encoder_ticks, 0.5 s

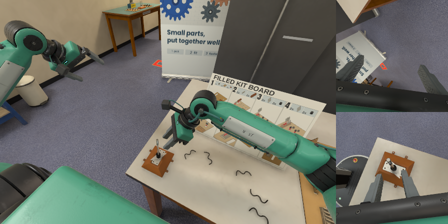R joints 70 8 -76 103 -93 76 -28, 414 174 925, -26 46 -85, 88 47 -1, 37. L joints -15 73 47 118 80 -85 62, 490 550 1095, 65 -6 -76, -54 67 -51, 110. Torso joints 591. Base. Camera 129 38 1385, 65 30 -70, 42 -91 0
2840,2137,1184,3216,991,2917,1733,37,1879,2874,2577,3391,2956,1083,2756,110,591,0,0,2048

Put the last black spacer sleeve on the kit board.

2800,2136,1149,3199,951,2881,1707,37,1879,2874,2577,3391,2956,1083,2756,110,591,0,0,2048
